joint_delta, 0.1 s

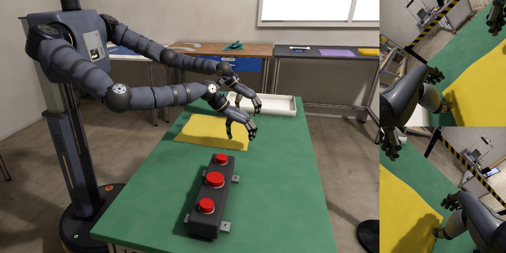R joints 61 19 -66 60 31 -54 45, 736 -129 48, 10 0 -99, 99 3 10, 60, tips 15 9 125, 21 84 126, 4 85 125, -12 85 122, -27 86 109. L joints 61 8 -53 44 37 -47 16, 764 88 50, 10 -3 -99, -96 25 -10, 60, tips 15 -9 124, 21 -85 126, 4 -85 126, -12 -85 122, -27 -86 109. Torso joints 753. Base. Camera 717 -1027 542, -17 87 -46, 98 18 -3

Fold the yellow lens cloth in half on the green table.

R497499500496497505501501t500500500i500500500m500499500 L498499500495499506499501t500500500i500500500m500500500r500500500l500500500 B500500500
